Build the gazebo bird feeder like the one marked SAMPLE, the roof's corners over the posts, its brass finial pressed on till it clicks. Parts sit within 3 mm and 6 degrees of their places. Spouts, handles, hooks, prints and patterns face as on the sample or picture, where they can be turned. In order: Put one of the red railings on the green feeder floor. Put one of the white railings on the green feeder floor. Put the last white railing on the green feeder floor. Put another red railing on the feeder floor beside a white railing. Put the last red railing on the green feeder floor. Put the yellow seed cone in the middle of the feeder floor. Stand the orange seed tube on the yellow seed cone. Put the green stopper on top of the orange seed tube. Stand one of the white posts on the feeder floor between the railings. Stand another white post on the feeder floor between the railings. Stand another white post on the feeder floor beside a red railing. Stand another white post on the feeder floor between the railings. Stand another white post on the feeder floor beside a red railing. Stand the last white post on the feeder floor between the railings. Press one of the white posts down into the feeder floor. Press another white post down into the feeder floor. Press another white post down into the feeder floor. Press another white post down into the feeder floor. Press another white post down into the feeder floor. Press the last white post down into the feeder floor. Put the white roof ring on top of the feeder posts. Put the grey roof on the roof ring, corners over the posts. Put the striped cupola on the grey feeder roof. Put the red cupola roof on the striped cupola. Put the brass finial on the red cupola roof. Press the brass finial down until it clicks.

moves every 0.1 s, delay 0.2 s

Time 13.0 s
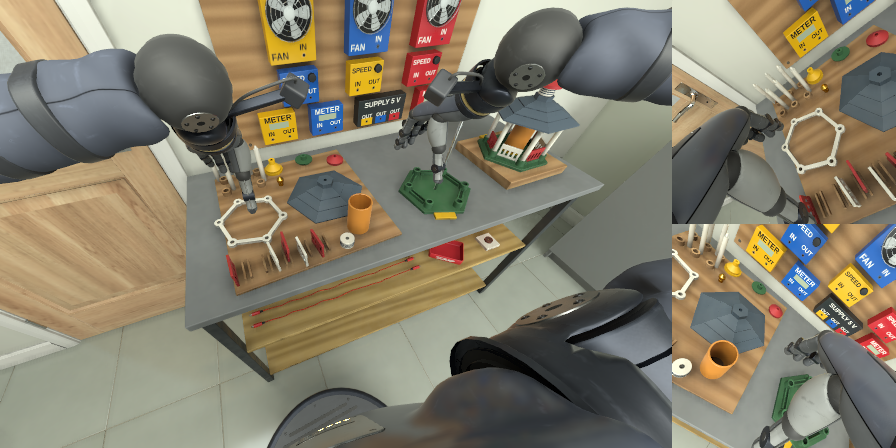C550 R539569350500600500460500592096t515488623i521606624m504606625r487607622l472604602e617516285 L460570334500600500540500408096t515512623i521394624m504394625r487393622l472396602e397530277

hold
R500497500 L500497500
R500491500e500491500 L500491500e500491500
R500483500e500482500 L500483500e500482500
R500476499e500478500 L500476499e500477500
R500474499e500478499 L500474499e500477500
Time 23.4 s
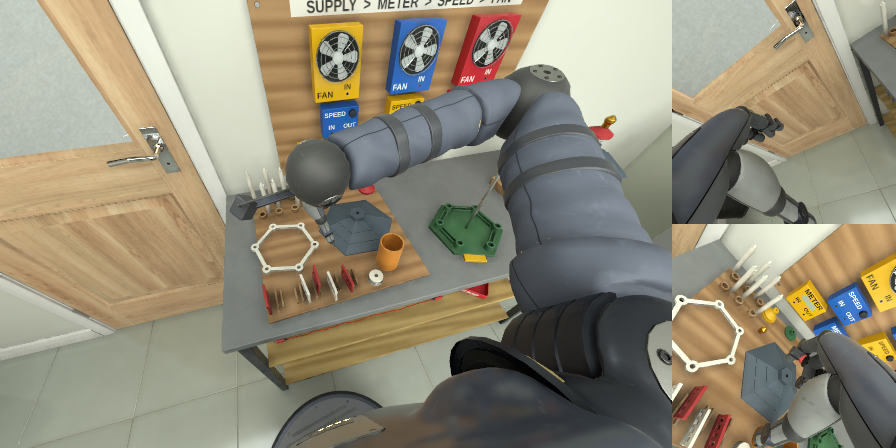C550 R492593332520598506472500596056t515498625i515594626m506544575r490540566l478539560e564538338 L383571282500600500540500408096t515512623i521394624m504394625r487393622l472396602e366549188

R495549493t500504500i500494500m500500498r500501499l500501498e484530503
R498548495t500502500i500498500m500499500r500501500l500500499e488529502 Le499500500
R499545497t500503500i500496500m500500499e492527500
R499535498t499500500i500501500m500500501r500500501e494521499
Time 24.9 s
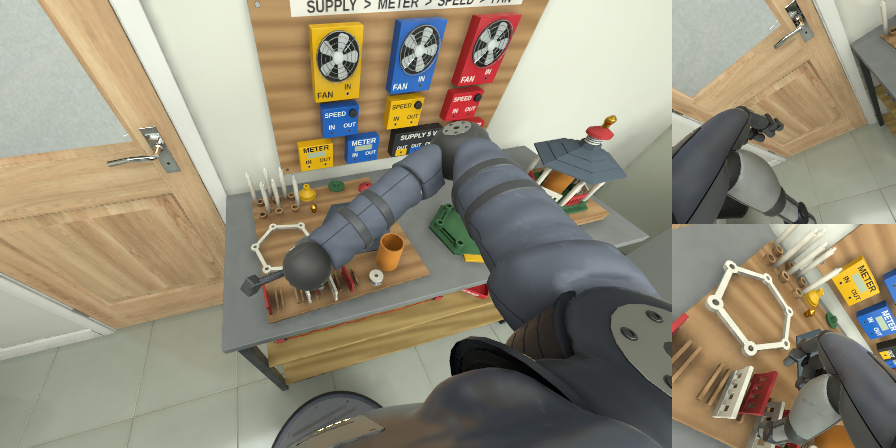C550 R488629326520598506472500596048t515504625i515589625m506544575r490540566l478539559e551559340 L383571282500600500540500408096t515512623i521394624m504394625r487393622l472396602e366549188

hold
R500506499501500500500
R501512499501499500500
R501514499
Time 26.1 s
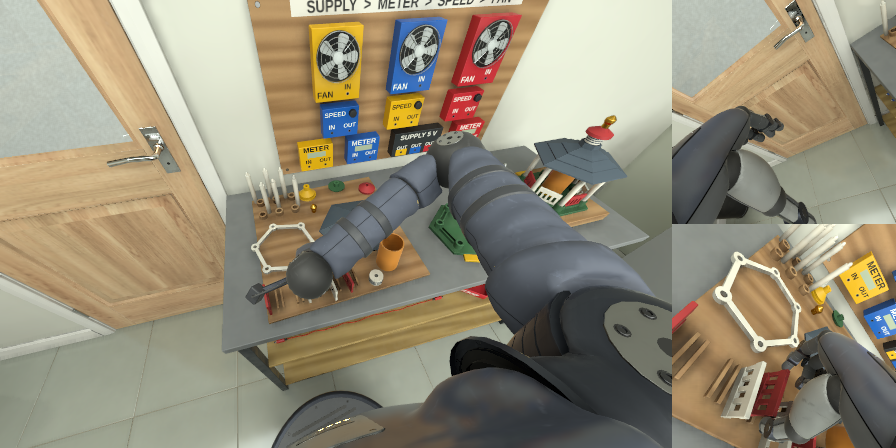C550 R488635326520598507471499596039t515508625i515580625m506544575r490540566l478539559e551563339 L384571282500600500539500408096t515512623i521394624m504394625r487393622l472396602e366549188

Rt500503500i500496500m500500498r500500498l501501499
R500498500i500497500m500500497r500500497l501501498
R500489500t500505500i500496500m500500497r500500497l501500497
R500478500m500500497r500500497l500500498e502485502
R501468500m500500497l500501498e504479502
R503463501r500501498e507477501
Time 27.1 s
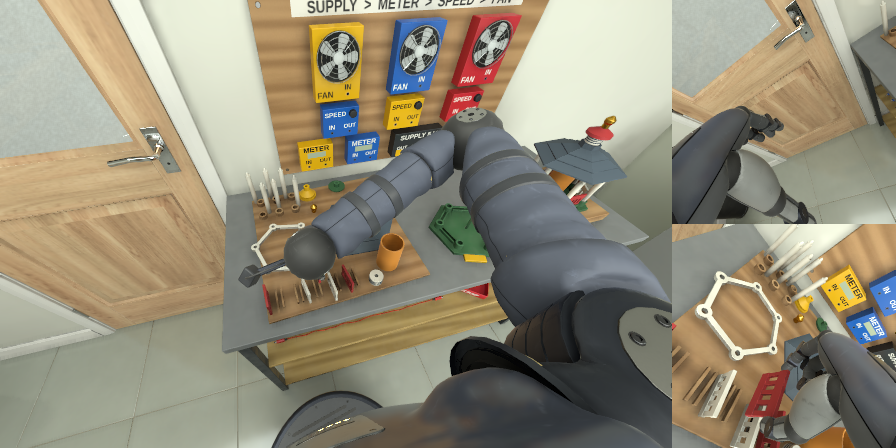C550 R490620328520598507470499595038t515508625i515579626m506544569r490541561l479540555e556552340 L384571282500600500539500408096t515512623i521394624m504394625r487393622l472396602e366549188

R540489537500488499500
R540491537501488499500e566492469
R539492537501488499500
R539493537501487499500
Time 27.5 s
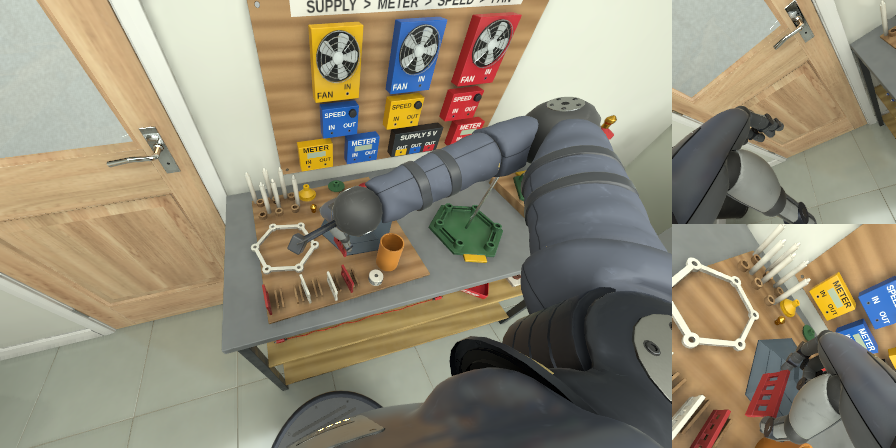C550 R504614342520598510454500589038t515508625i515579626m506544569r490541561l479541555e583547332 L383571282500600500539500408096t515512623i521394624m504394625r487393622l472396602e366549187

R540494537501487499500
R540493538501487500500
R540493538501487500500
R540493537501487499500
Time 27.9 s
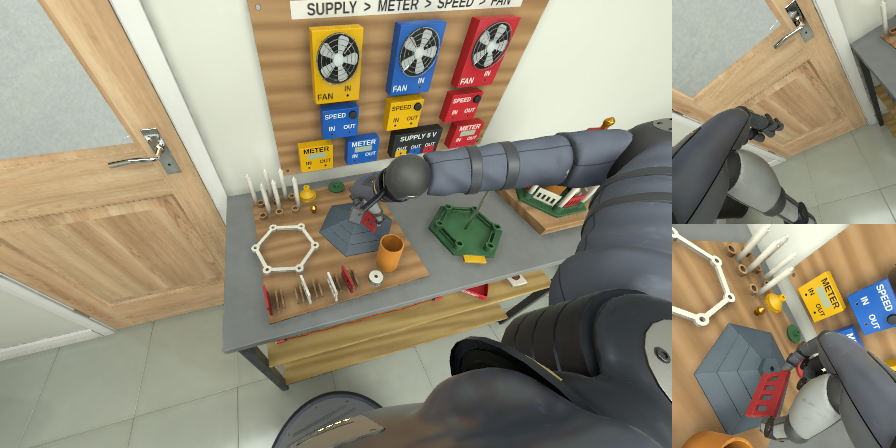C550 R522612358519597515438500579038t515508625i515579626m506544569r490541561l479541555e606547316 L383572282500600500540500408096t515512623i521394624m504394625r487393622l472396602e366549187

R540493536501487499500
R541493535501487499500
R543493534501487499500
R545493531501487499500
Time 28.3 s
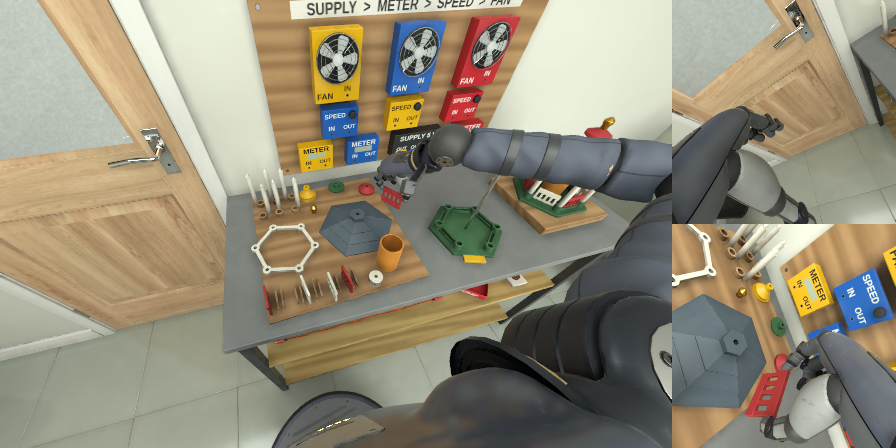C550 R539609374516597519425500566038t515508625i515579626m506544569r490541561l479541555e616550305 L383572282500600500540500408096t515512623i521394624m504394625r487393622l472396602e366549187

R547494528501486499500
R548494524501486499500
R550494517502486499500
R553494509502486499500
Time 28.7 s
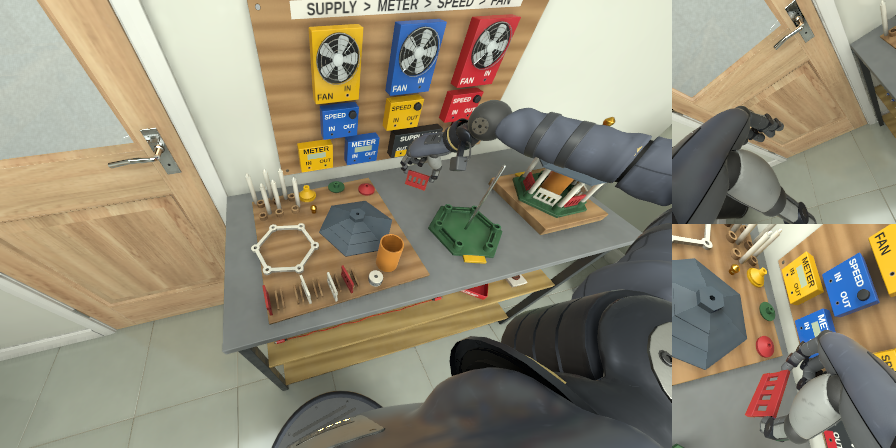C550 R559606388513597522413500550038t515508625i515579626m506544569r490541561l479541555e618550301 L383572282500600500539500408096t515512623i521394624m504394625r487393622l472396602e366549187

R554494501501486499500
R554495495501486499500
R551501493501487499500
R546509493501488499500
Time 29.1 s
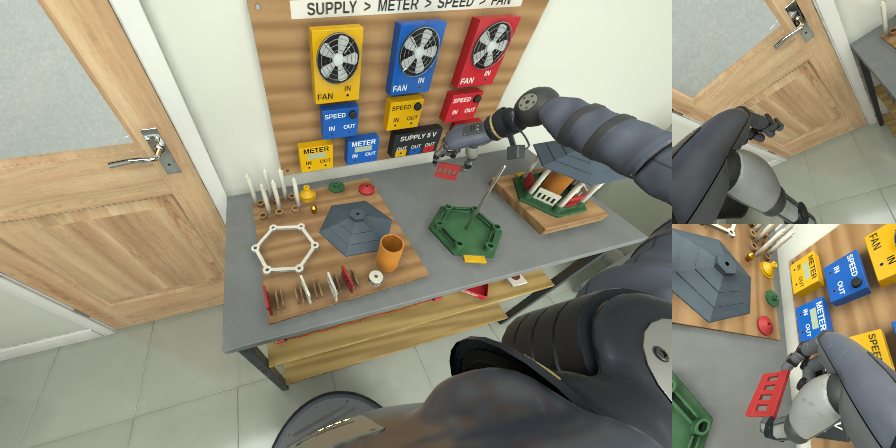C550 R582603392508596526405500532038t515508625i515579626m506544569r490541561l479541555e620551298 L383572282500600500539500408096t515512623i521394624m504394625r487393622l472396602e366549187

R532520495501491499500
R518531498500494499500
R507541500500495500500
R501547500500496500500
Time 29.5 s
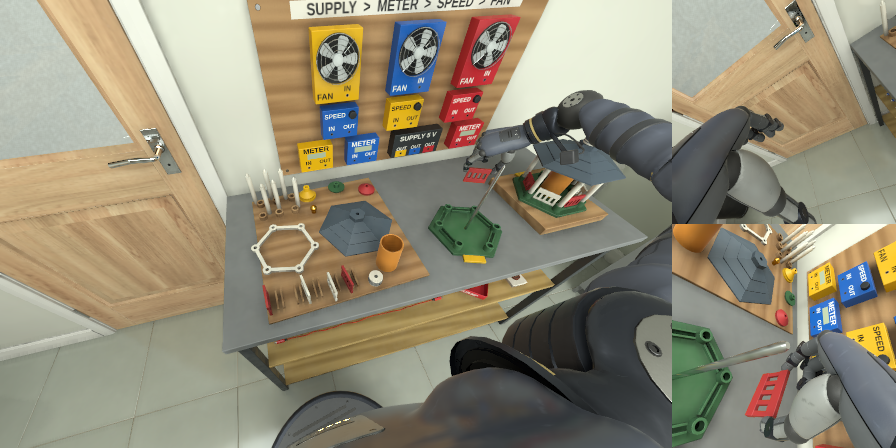C550 R601607389504596529401500515038t515508625i515579626m506544569r490541561l479541555e620552297 L383572282500600500539500408096t515512623i521394624m504394625r487393622l472396602e366549187

R500540500
R500528500
R500513500
R500504499
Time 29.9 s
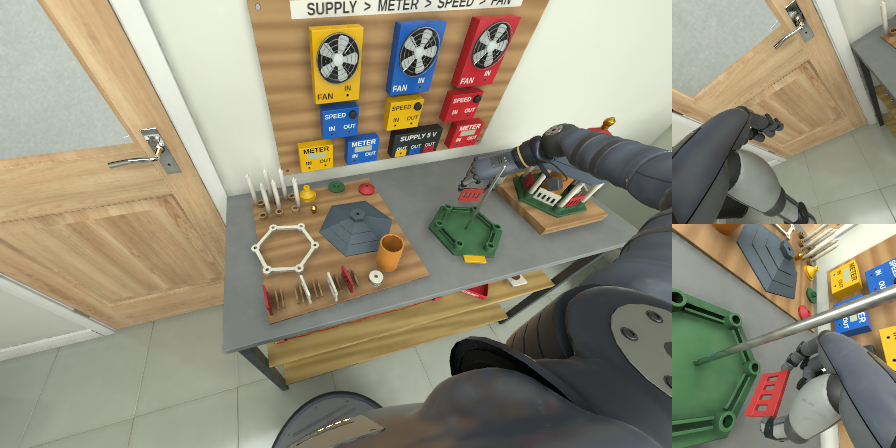C550 R602625389503596529400500510038t515508625i515579626m506544569r490541561l479541555e617554302 L383572282500600500540500408096t515512623i521394624m504394625r487393622l472396602e366549187

hold
hold
R498501501499500501500
R496502501499499502500
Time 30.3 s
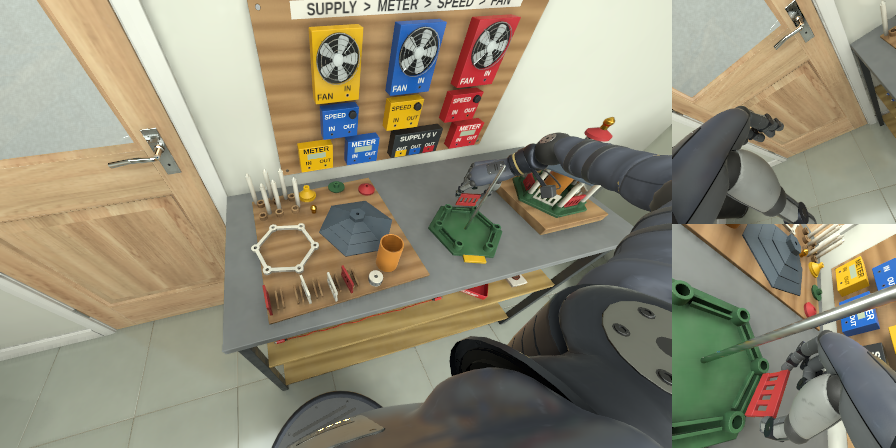C550 R602629389503596529400500510038t515508625i515579626m506544569r490541561l479541555e617555303 L383572282500600500540500408096t515512623i521394624m504394625r487393622l472396602e366549187

R497502500
hold
hold
hold
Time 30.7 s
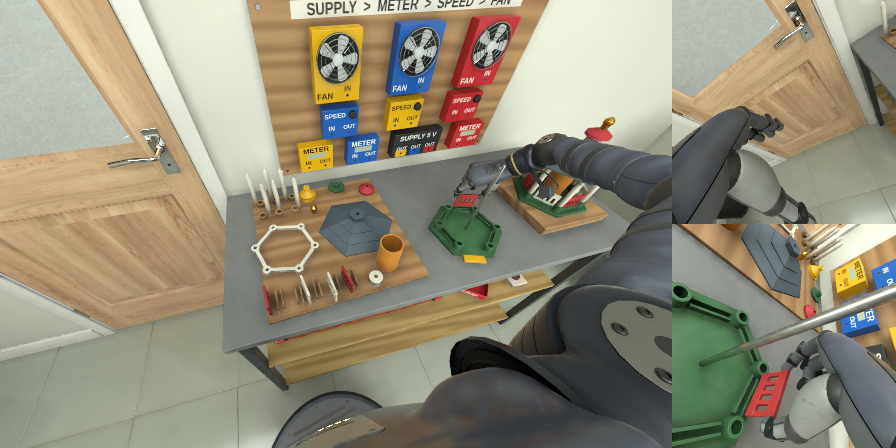C550 R601629389501596528400498509038t515508625i515579626m506544569r490541561l479541555e616555304 L383572282500600500539500408096t515512623i521394624m504394625r487393622l472396602e366549187

R500500500
hold
R500501500
R501503499
R501507499
R500511500
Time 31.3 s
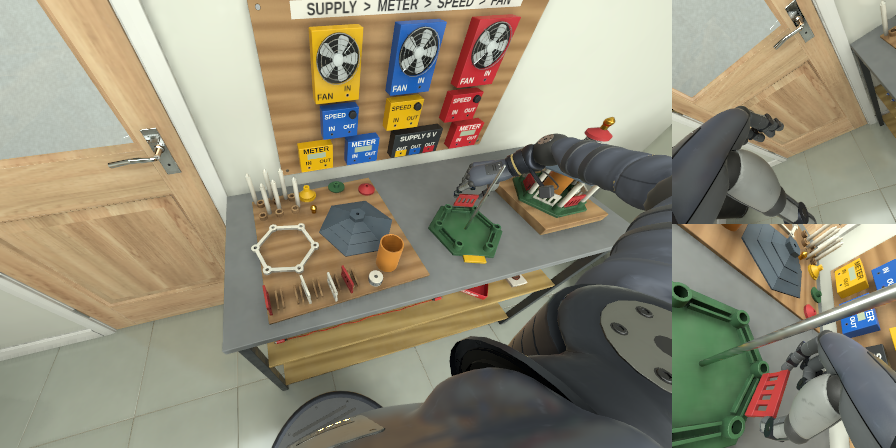C550 R601629389501596528400498509038t515508625i515579626m506544569r490541561l479541555e616555304 L383572282500600500539500408096t515512623i521394624m504394625r487393622l472396602e366549187

R500513500
R500510500
R500504500
R500501500
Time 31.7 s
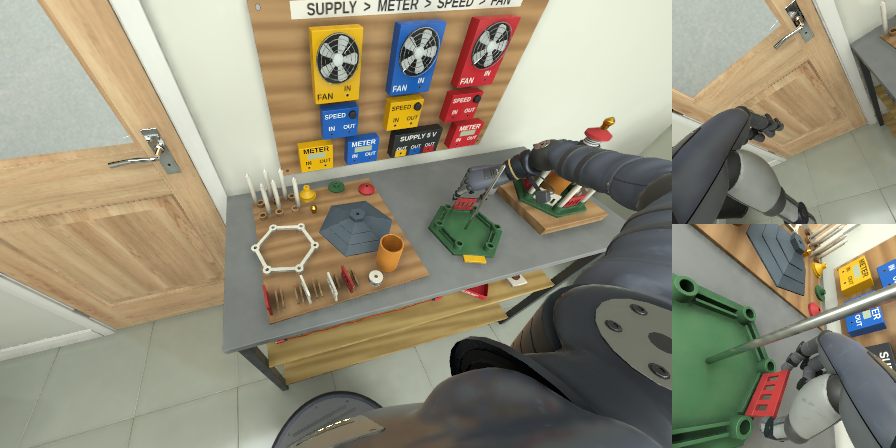C550 R602634389501596528400498509038t515508625i515579626m506544569r490541561l479541555e615557306 L383572282500600500539500408096t515512623i521394624m504394625r487393622l472396602e366549187

hold
hold
R500502500
R500503500t501503500
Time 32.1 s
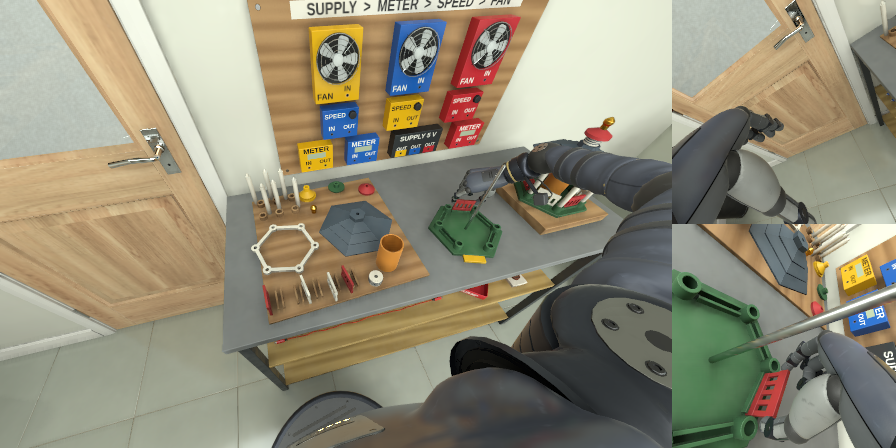C550 R601635389501596528400498509038t515508625i515579626m506544569r490541561l479541555e614557306 L383572282500600500540500408096t515512623i521394624m504394625r487393622l472396602e366549187

Rt500501500i500499500
Rt500499500i500501500
R500499500t500498500i500502500
R500497500t500497500i500503500
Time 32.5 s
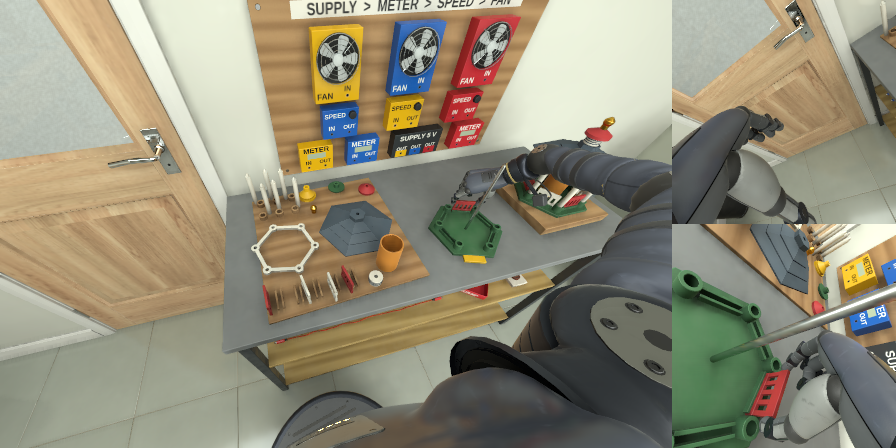C550 R602636389501596528400498509039t515508625i515580626m506544569r490541561l479541555e614557306 L383572282500600500540500408096t515512623i521394624m504394625r487393622l472396602e366549187

R500488500t500495500i500505500
R499477500i500509500m500500502r500500502l500500502
R498464499t500499500i500507500m500500504r500499503l500499503
R494454498500501500500m500500504r500499503
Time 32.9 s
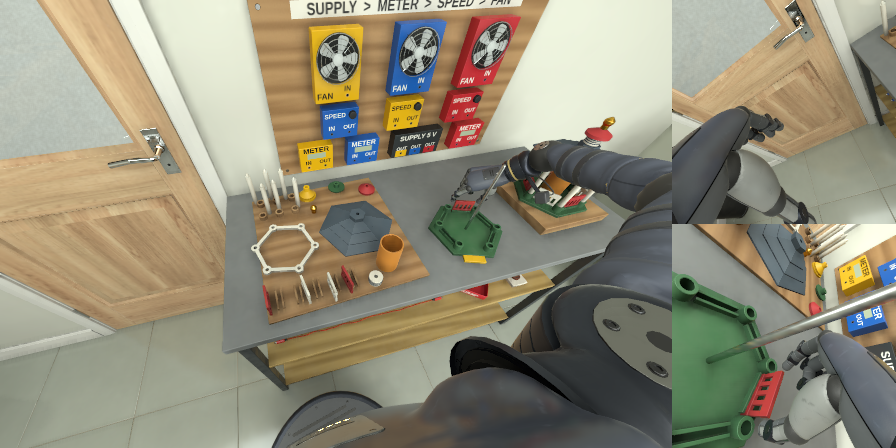C550 R602632389501596528400498509045t515504625i515584626m506544569r490541561l479541555e615557306 L383572282500600500540500408096t515512623i521394624m504394625r487393622l472396602e366549187

R489450497499503500500m500500503l500499502
R481452496498504501500r500500502
R471462495498506501500
R462474493498508500500
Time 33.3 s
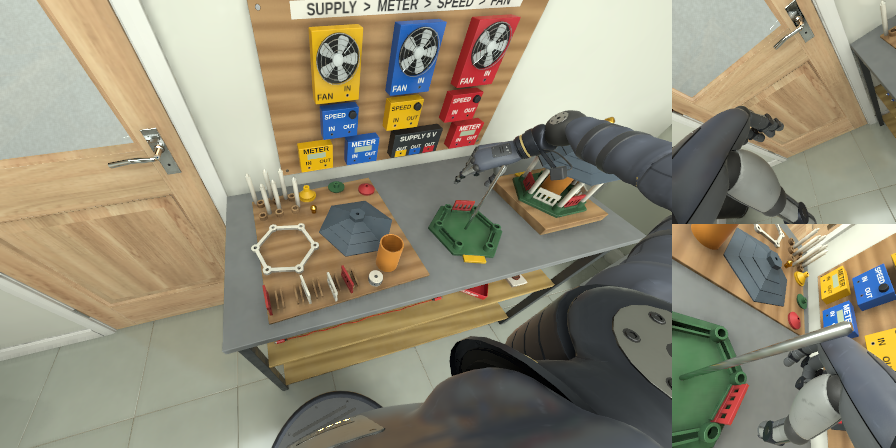C550 R598613388502596528401498512048t515504625i515590626m506544573r490540564l478539559e619553300 L383572282500600500539500408096t515512623i521394624m504394625r487393622l472396602e366549187

R455488490497509500500l501500501
R451499487497511501500
R449505483497512501500
R450506479497512501500
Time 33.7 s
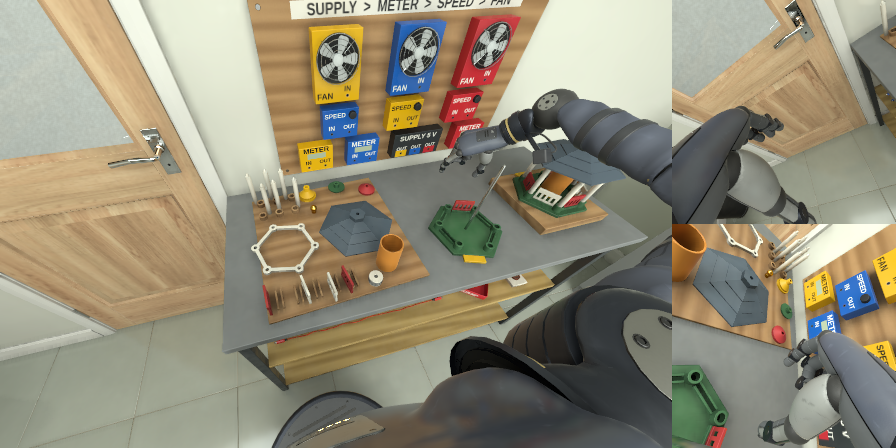C550 R581604385505597524403499524048t515504625i515590626m506544574r490540566l479539559e622552295 L383572282500600500539500408096t515512623i521394624m504394625r487393622l472396602e366549187

R452506476497511502500
R454505474497511502500
R455505472497512502500
R455505471497512502500
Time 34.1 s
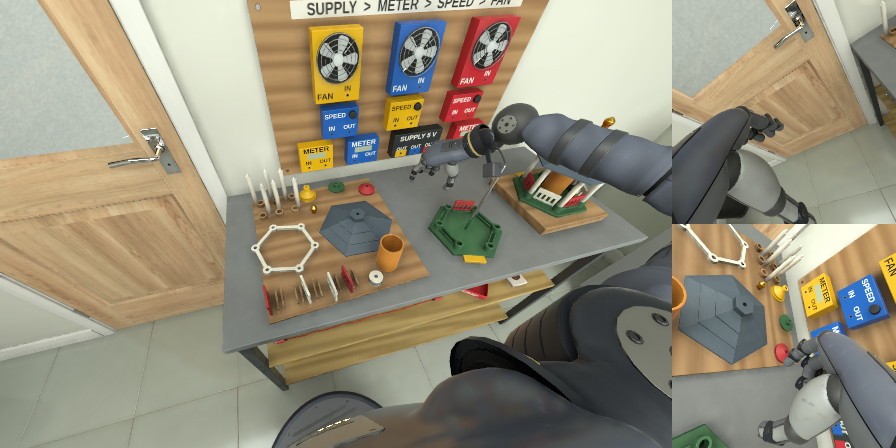C550 R559606376507598519408499540048t515504625i515590626m506544574r490540566l479539560e622552293 L383572282500600500540500408096t515512623i521394624m504394625r487393622l472396602e366549187

R455506471497511502500
R456506470497511502500
R457506469497512502500e488498520 Le500501500
R457506469497512502500
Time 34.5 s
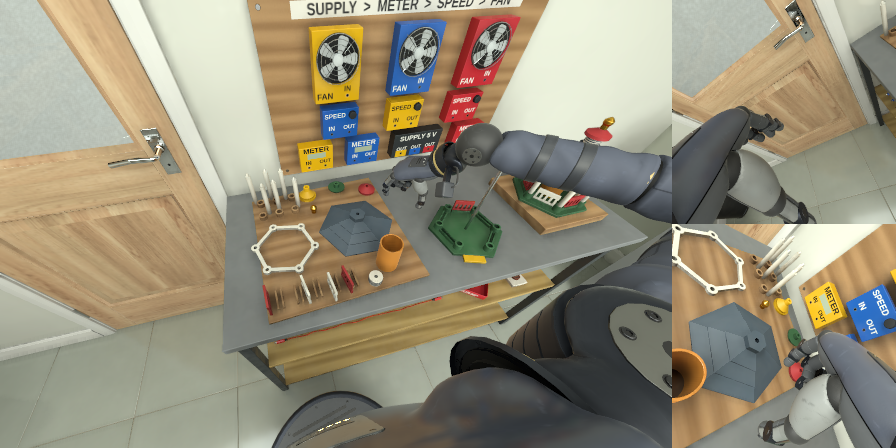C550 R542608365508599515415499553048t515504625i515590626m506544574r490540566l479539560e621552296 L383572282500600500539500408096t515512623i521394624m504394625r487393622l472396602e366549187

R458504469497512502500
R458507468497512502500
R458506469497511502500
R458507468497511502500
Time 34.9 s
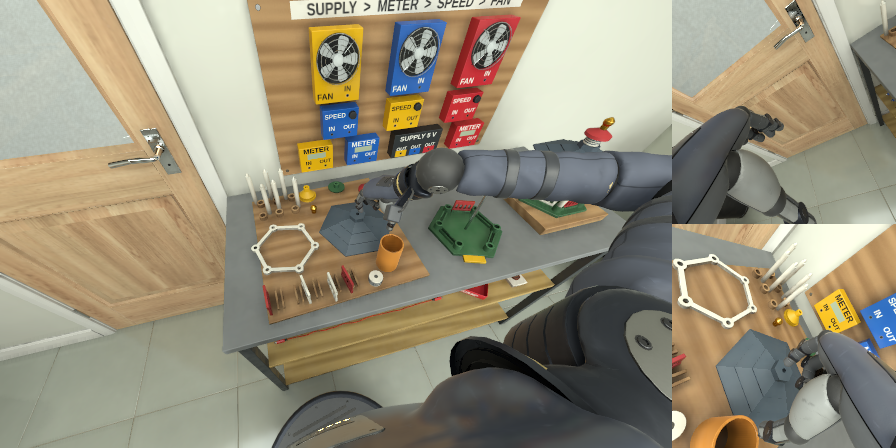C550 R521611349507599509427499569048t515504625i515590626m506544574r490540566l479539560e614552307 L383572282500600500540500408096t515512623i521394624m504394625r487393622l472396602e366549187

R458509468498512503500
R458511468498512503500e445511538
R459513469498512503500e440512535
R460516470498511503500
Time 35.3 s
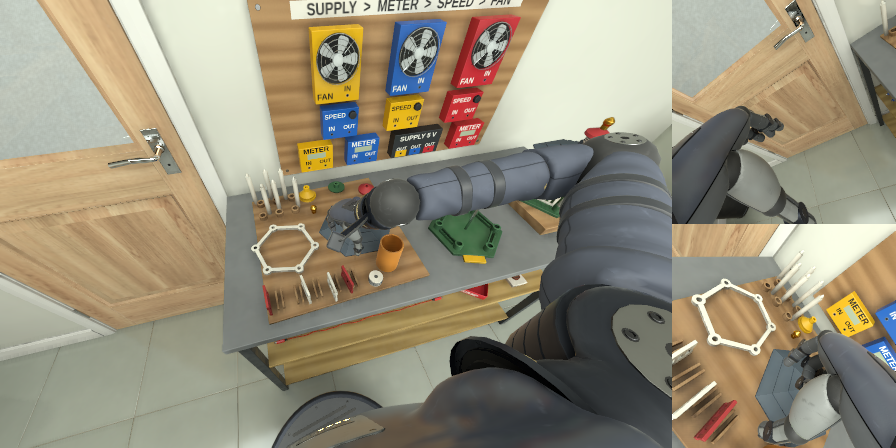C550 R503615336504600505440499580048t515504625i515590626m506544574r490540566l479539560e598555323 L383572282500600500540500408096t515512623i521394624m504394625r487393622l472396602e366549187

R463522471498511502500
R468526474498510502500
R479525483499507502500
R490521492499504501500e481514500
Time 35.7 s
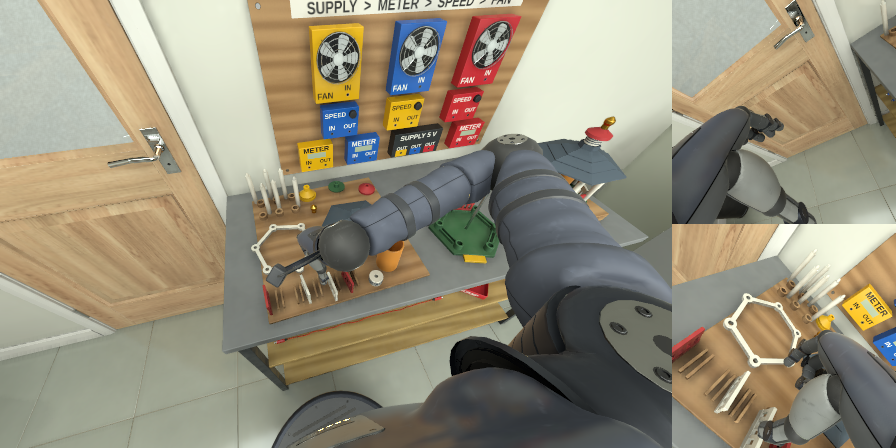C550 R486622323502600501454500589048t515504625i515590626m506544574r490540566l479539560e572562336 L384572282500600500540500408096t515512623i521394624m504394625r487393622l472396602e366549187

R497512497
hold
hold
hold
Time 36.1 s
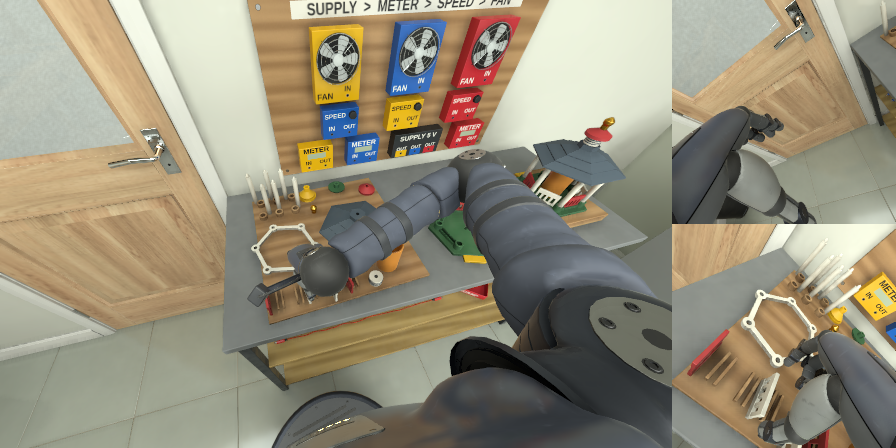C550 R481630319500600500459500591048t515504625i515590626m506544574r490540566l479539560e561570337 L383572282500600500539500408096t515512623i521394624m504394625r487393622l472396602e366549187

R500506500
R501512500500501500500
R501514500
R500512501t500503500i500498500
R500508500i500497500
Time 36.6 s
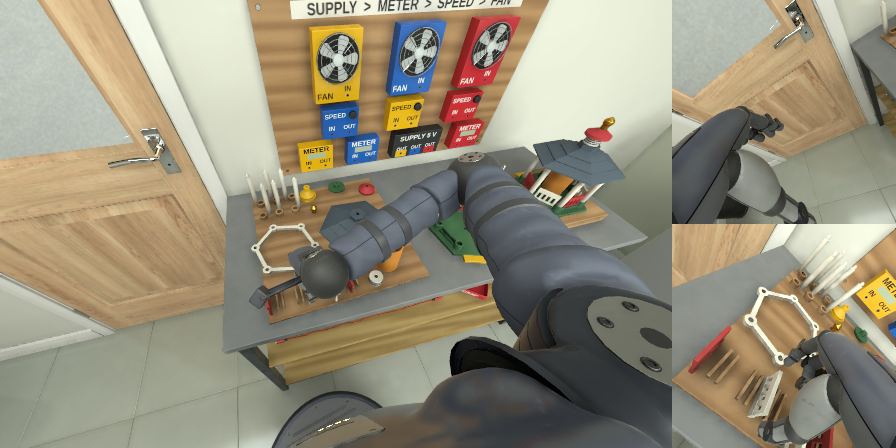C550 R481633319500600500459500591048t515504625i515590626m506544574r490540566l479539560e561571337 L384572282500600500539500408096t515512623i521394624m504394625r487393622l472396602e366549187

R500504500t500503500
Rt500503500i500497500
Rt500503500i500497500
Rt500503500i500497500
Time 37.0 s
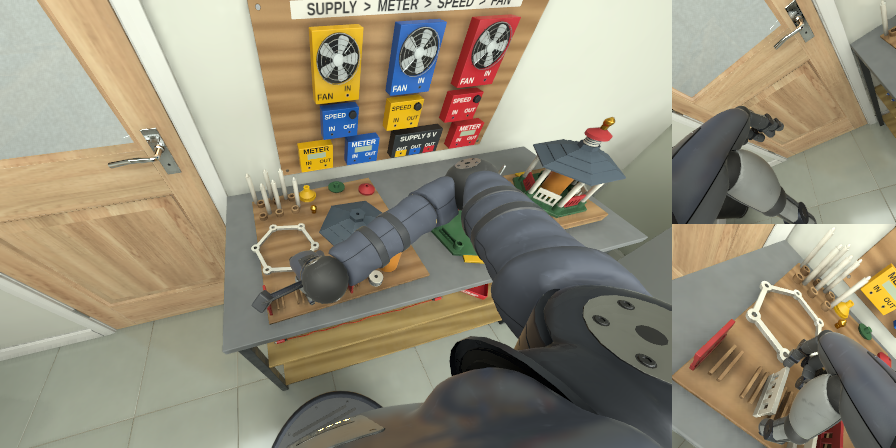C550 R481636320500600500460500591045t515506625i515588626m506544574r490540566l479539560e561574336 L383572282500600500540500408096t515512623i521394624m504394625r487393622l472396602e366549187

Rt500503500i500497500
Rt500503500i500496500
Rt500503500
Rt500499500i500500499
Rt500503500i500497500m500500499r500500499l500500499
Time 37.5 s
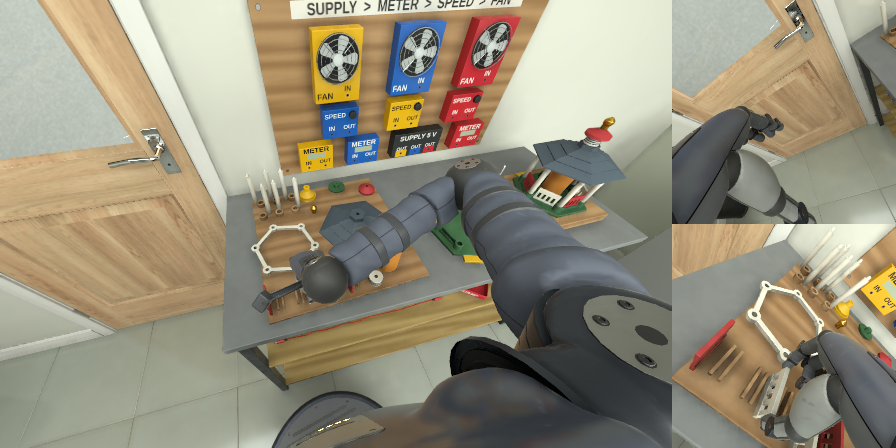C550 R481636320500600500460500591038t515510625i515583626m506544574r490540566l479539560e561574336 L383572282500600500540500408096t515512623i521394624m504394625r487393622l472396602e366549187

R500498500m500500497r500500497l500500497
R500489500t500504500i500496500
R502479501t501504500m500500497r500500497l500500498
R508469505m500500497l500501498e511480503
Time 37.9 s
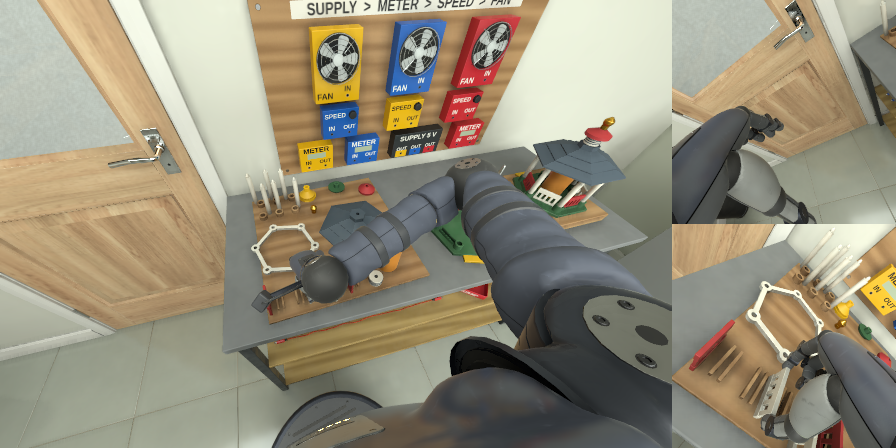C550 R481636320500600500460500591037t515511625i515582626m506544572r490540564l479539558e561574336 L383572282500600500540500408096t515512623i521394624m504394625r487393622l472396602e366549187

R516464512t501505500i501496500r499501498e523473501
R526464519t500505500e539470496
R534468524
R538471528
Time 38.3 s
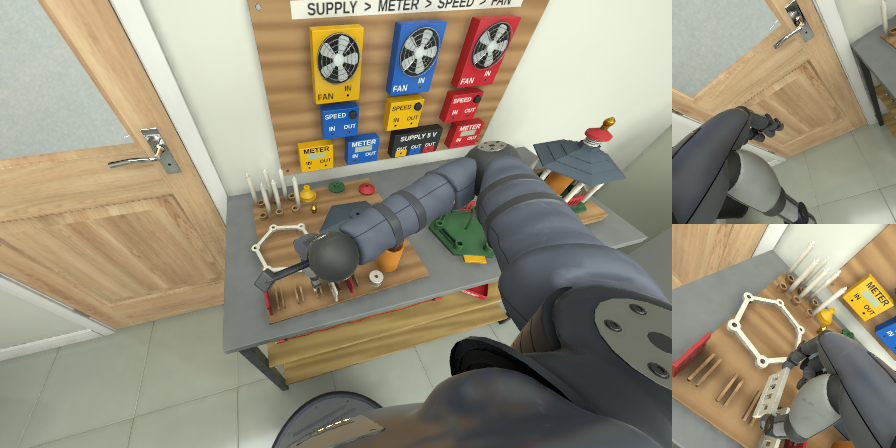C550 R486622323500600500460500591037t515511625i515582625m506544569r490541561l479540555e566566337 L384572282500600500539500408096t515512623i521394624m504394625r487393622l472396602e366549187

R539474529
R540477530
R540479530
R541480531
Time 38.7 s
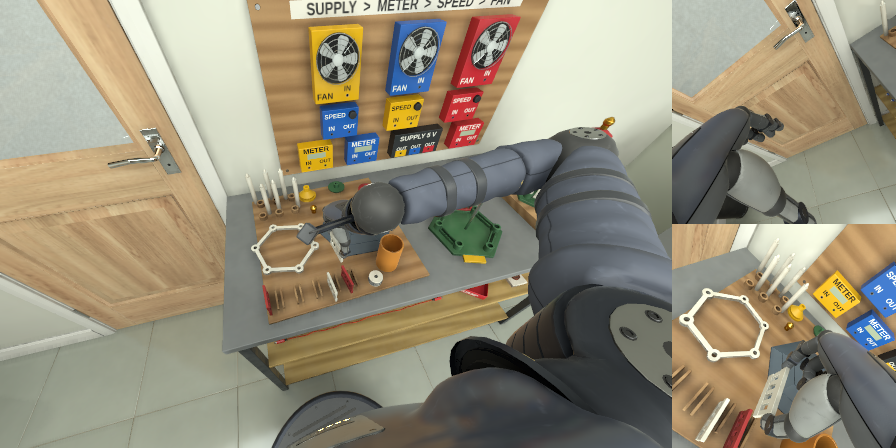C550 R502610335500600500459500591037t515511625i516582626m506544568r490541561l478540555e589556329 L383572282500600500539500408096t515512623i521394624m504394625r487393622l472396602e366549187

R541481531
R542482531
R542482531
R541483530
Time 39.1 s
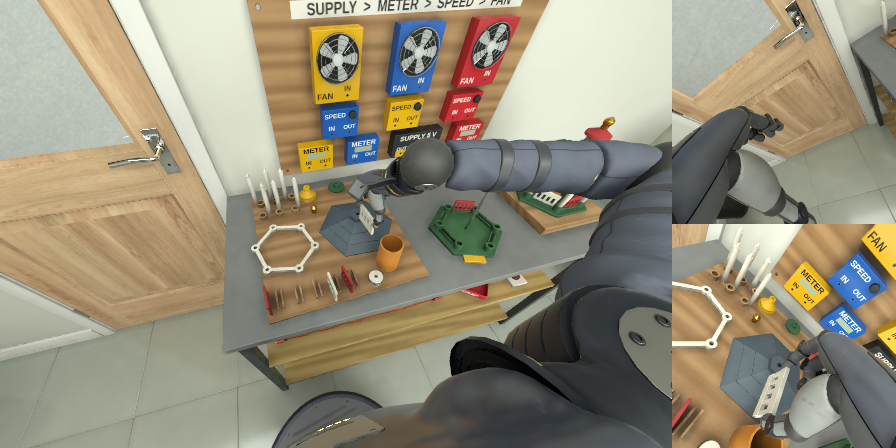C550 R520601348500600500460500591037t515511625i516582626m506544568r490541561l478540555e609552313 L383572282500600500539500408096t515512623i521394624m504394625r487393622l472396602e366549187

R542483530
R543483530
R543483529
R544483527
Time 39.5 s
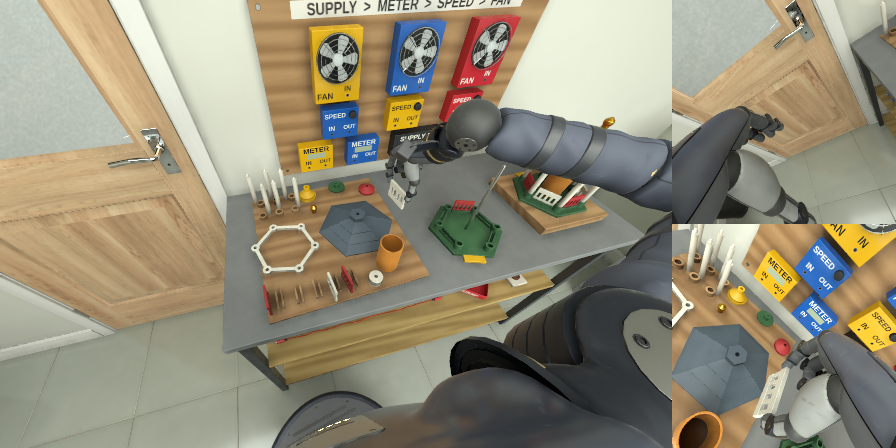C550 R537595360500600500460500591037t515511625i516582626m506544568r490541561l478540555e619551300 L383572282500600500540500408096t515512623i521394624m504394625r487393622l472396602e366549187

R544483526
R545482525
R546483524
R547483521
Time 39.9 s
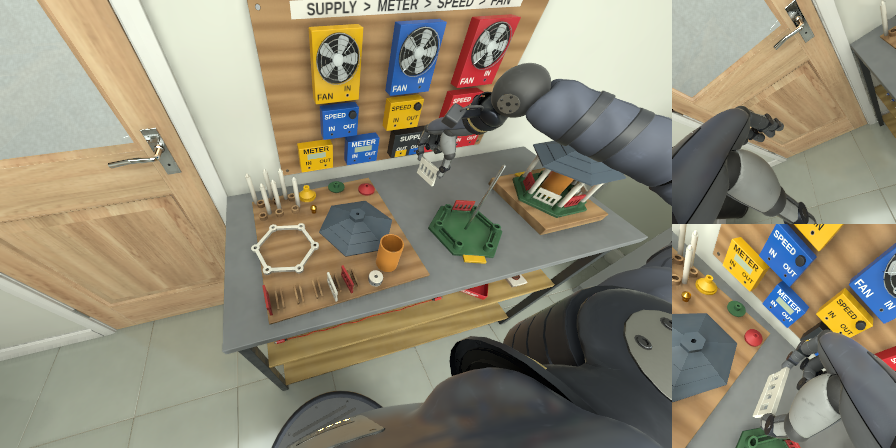C550 R558586373500600500460500591037t515511625i516582626m506544568r490541561l478540555e622551293 L383572282500600500539500408096t515512623i521394624m504394625r487393622l472396602e366549187

R548483518
R550483514
R550483509
R551485502e503504493 Le500499500
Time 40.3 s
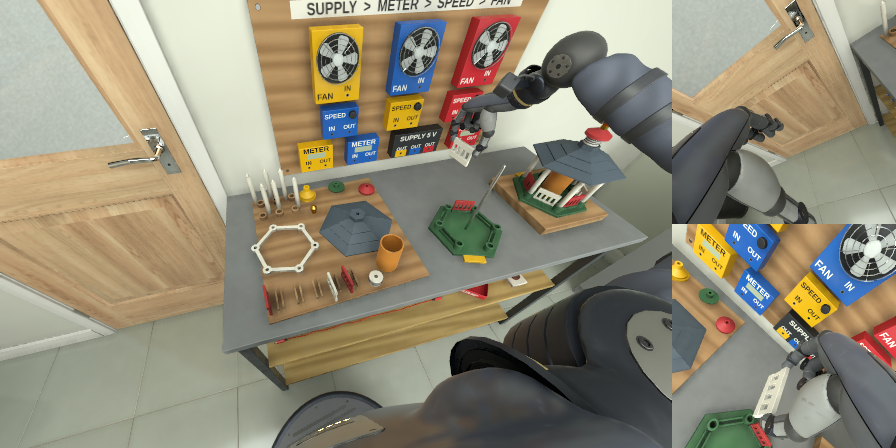C550 R579579381500600500460500591037t515511625i516582626m506544568r490541561l478540555e624550291 L383572282500600500539500408096t515512623i521394624m504394625r487393622l472396602e366549187

R550490497
R546503494
R540519493
R532533495
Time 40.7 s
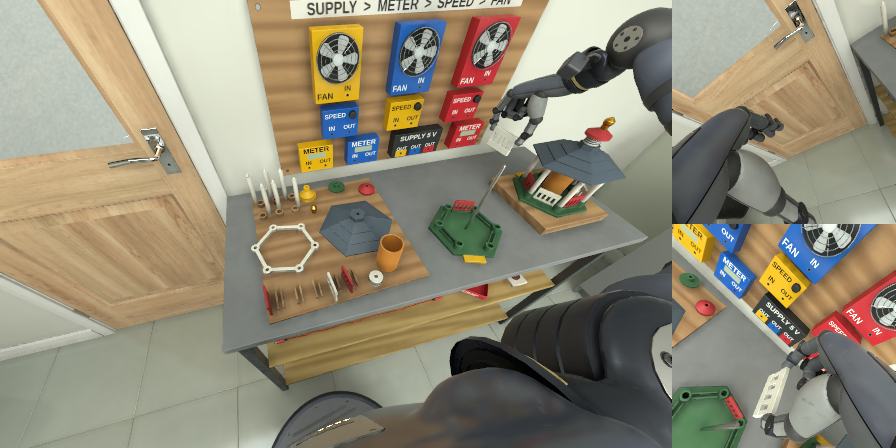C550 R601574382500600500460500591037t515511625i516582626m506544568r490541561l478540555e625552287 L383572282500600500539500408096t515512623i521394624m504394625r487393622l472396602e366549187

R525544496
R518550497
R512553498e502504491
R507554499e500504496
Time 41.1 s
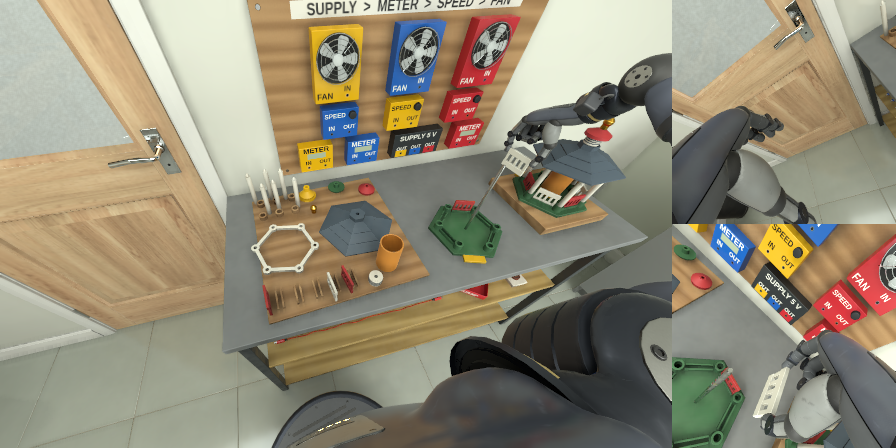C550 R614589379500600500460500591037t515511625i516582626m506544568r490541561l478540555e627553281 L383572282500600500540500408096t515512623i521394624m504394625r487393622l472396602e366549187

R505554499e500502500
R503552500e498500504
R501550499e497503508
R500539500e497502508
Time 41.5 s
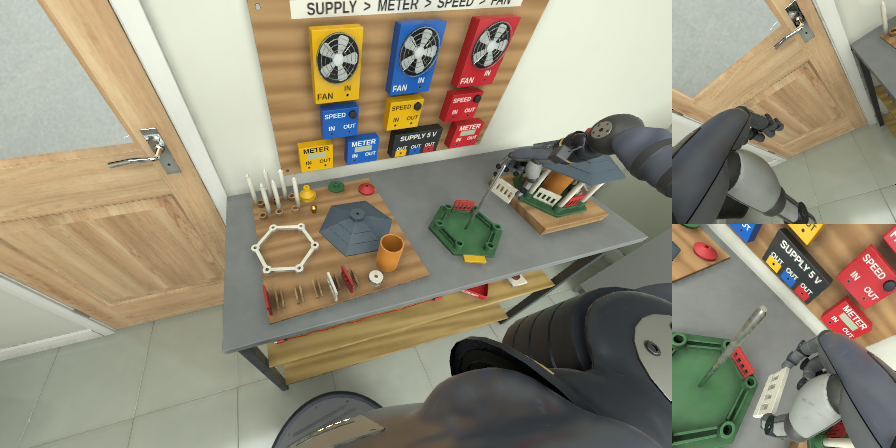C550 R617613379500600500460500591037t515511625i516582626m506544568r490541561l478540555e628554279 L383572282500600500539500408096t515512623i521394624m504394625r487393622l472396602e366549187

R500526500e498500507
R500513500
R500504499
hold
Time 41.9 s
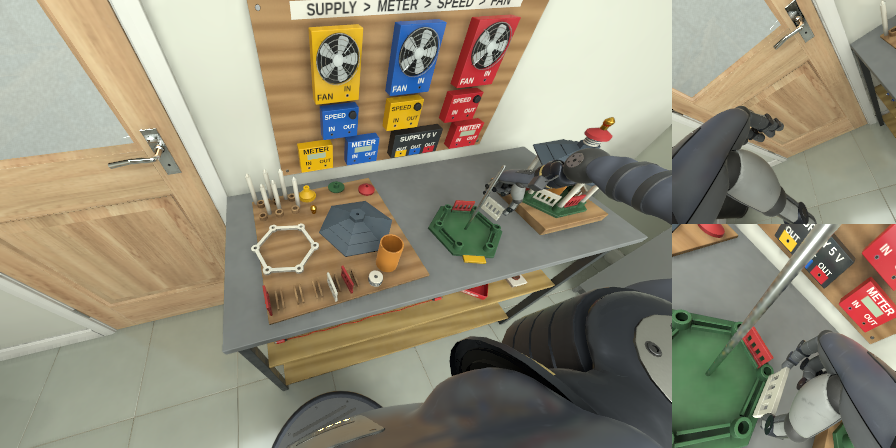C550 R618628378500600500460500592037t515511625i516582626m506544568r490541561l478540555e627554282 L383572282500600500540500408096t515512623i521394624m504394625r487393622l472396602e366549187

hold
R499502501500499501500
R498504501
R499507501500500501500
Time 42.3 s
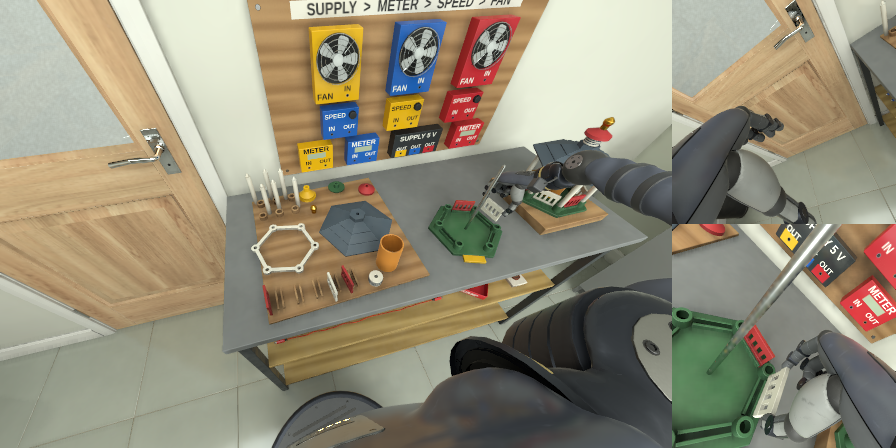C550 R618629378500600500459500591037t515511625i516582626m506544568r490541561l478540555e627554283 L383572282500600500540500408096t515512623i521394624m504394625r487393622l472396602e366549187

R500510500
R500512499
R500512500
R500508500
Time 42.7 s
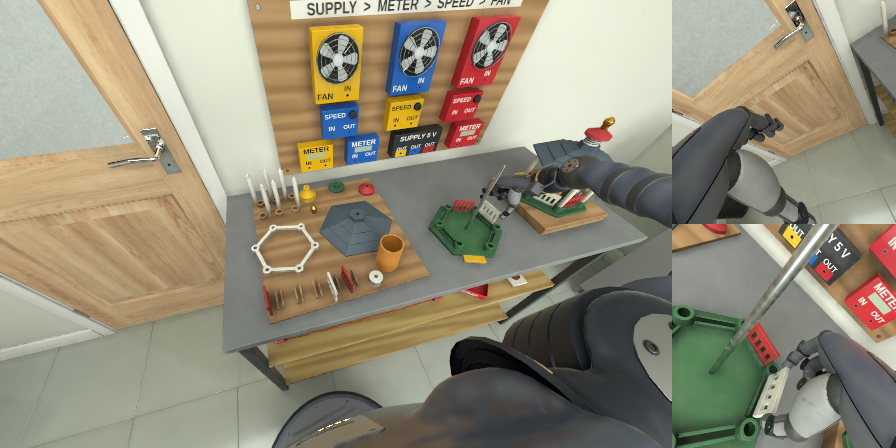C550 R617632379499600500459500591037t515511625i516582626m506544568r490541561l478540555e626554284 L383572282500600500539500408096t515512623i521394624m504394625r487393622l472396602e366549187

hold
hold
hold
R500502500
R500504500t501503500i500497500
